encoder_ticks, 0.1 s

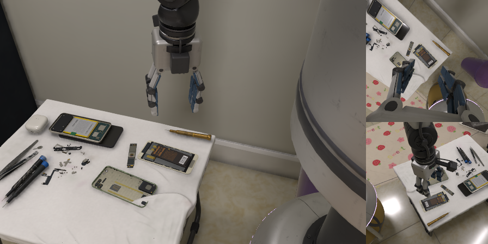R joints -67 88 89 -9 -1 48, 198 391 497, 2 7 -100, 46 -89 -5, 71. Torso joints 17. Camera -364 193 983, 70 22 -68, 30 -95 0
1290,3047,3065,1945,2034,2596,71,17

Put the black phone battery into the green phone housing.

1293,3105,3036,1995,1962,2355,50,17
